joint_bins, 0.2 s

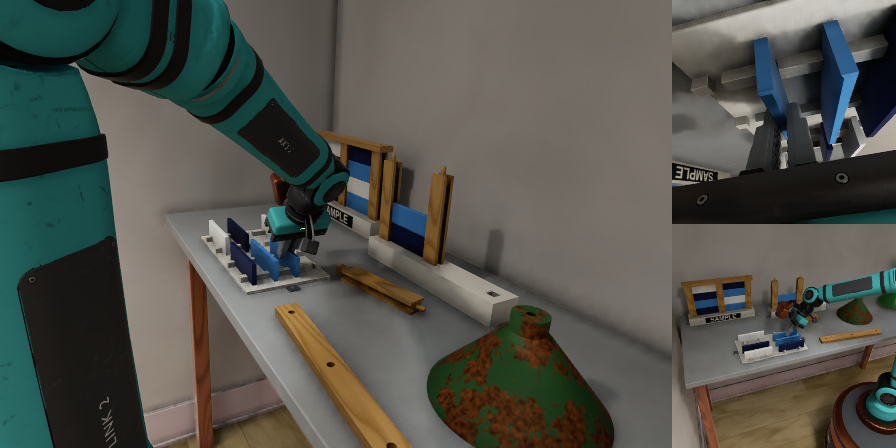R joints -18 -8 125 38 45 -72, 557 263 43, 22 53 -82, -92 39 0, 8. Base. Camera -67 -318 371, 77 57 -30, 60 -80 5

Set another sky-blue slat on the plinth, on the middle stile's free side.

129 125 122 123 136 135 0 128 128 128
